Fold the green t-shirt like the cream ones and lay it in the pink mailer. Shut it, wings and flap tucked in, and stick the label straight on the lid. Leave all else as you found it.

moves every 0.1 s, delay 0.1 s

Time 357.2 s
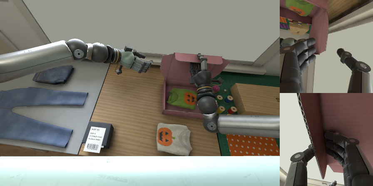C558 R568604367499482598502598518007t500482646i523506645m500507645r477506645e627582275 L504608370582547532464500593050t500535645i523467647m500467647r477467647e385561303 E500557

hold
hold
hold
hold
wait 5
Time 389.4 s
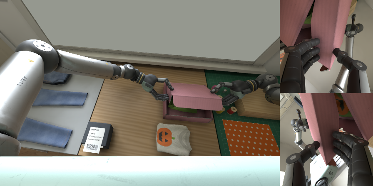C558 R593636334406531484534571439030t500475645i523523646m500523647r477524647e631566278 L534635340589533468545424547031t500525645i523477647m500477647r477477647e423560320 E500557

R497508495506499497500m500500499 L500508494508501502500e500500500
R497508495506499498500i500501500 L499508494508501502500
R497507495505499498500 L499507494508501501500t500499499
R497507495504499498500 L500507495507501501500t500500499r500499499
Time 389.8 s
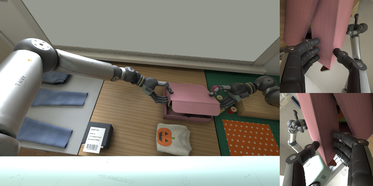C558 R593640332408536485538575446031t500475645i523523646m500523646r477525647e629567280 L534639338588539471548420536031t500526645i523476647m500476647r477477647e423559320 E500557

R497506496505499498500 L500507495506501501500m500500499e499505499
R497505497504500498500r500498499 L500506496505500500500r500499500
R497502498502500499500 L499503497503500500500
R498500498
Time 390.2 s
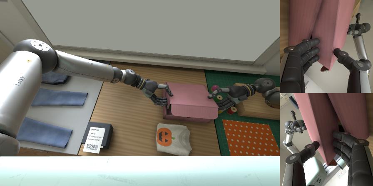C558 R592643331409539486541577451031t500474645i523524646m500523646r477525647e628567282 L534642336587542474548418530032t500526644i523476647m500477646r477476646e422560320 E500557

Rr500497499 Lt500497500i500502500m500502500r500501500
Rm500501501 Lt500495499i500503499r500502499
Lm500502500
Rr500497500
Rr500496499 Lr500501500
R499497499t500498500i500503501m500502500r500499500
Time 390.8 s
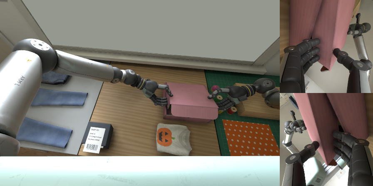C558 R592643331409539486541577451033t500474645i523524646m500525647r477525647e628567282 L534642336587542474549418529030t500525644i523478646m500477646r477477646e422560320 E500557

R502491498t500496500i500504500m500503499r500501499 Lt500497499i500501500
R506486498t500496500m500503500 Lt500498500
R508483497m500502500r500501500 L500500499
R509481497t500499500i500501500 Lm500501500r500499500
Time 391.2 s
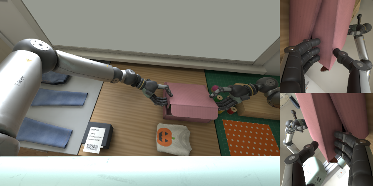C558 R594640331409539486541577451038t500471645i523527646m500527647r477527646e629565281 L534642336587542474549418529030t500525644i523478646m500477646r477478646e422560320 E500557

R509482497
R506485497500502501500t500503500i500498500m500497500r500498500 Lt500499500
R502489497500507504500t500502500i500499500m500499500r500499500 Li500500501
R499492496500512508500t500507498i500497499m500496499r500497499 Lr500499501
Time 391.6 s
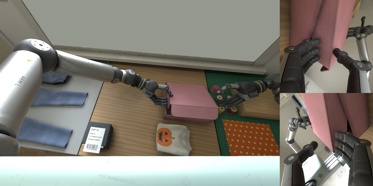C558 R598633330409539487540577451039t500471645i523527646m500527647r477527647e632562277 L534642336587542474549418529030t500525645i523478646m500477646r477477646e423560320 E500557

R498493495500515509500t500502500i500499500m500498500r500498500 Lt500499500
R497492494499515508500t500502500r500499500 Lt500501500
R496491495499515508500t500507499i500497500m500496500r500496500e510487482 Lm500499500
R496491496499515507500t500500501i500499500m500499500r500499500e514479472
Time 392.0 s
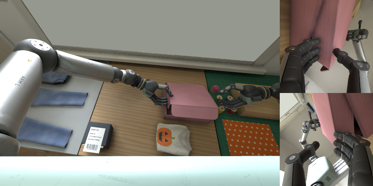C558 R598630329404528506520580444032t500474645i523526646m500524646r477525646e636561270 L534642336587542474549418529029t500525645i523478647m500478646r477476647e422560320 E500557

R496493495499513505500m500501500e515480463 Lt500499500
R495494494499510504500e512488463
R496494494499510503500t500498500m500501500e508493468
R497493495498512502500e508493463
